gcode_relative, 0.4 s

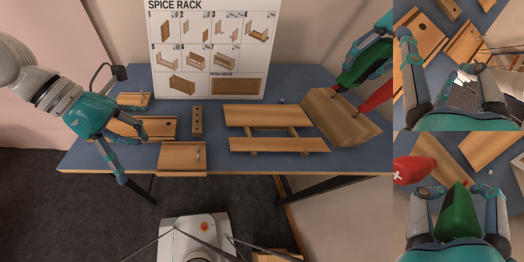R 449 -462 165, -1 0 -100, 100 -2 -1, 58, tips 0 -36 123, 35 0 123, 0 36 123, -36 0 123. L 328 105 87, -4 -57 -82, -7 -82 57, 10, tips 0 12 123, 92 0 112, 0 -11 123, -92 0 112. Base. Head -5 52. Camera 151 -7 330, 61 -5 -79, -9 -100 0

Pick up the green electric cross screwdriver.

T1 G91 G1 X-0.2 Y-0.3 Z-10.6 A0.0 B0.0 C0.0 S58.1
T2 G91 G1 X0.0 Y0.0 Z0.0 A0.0 B0.0 C0.0 S10.0
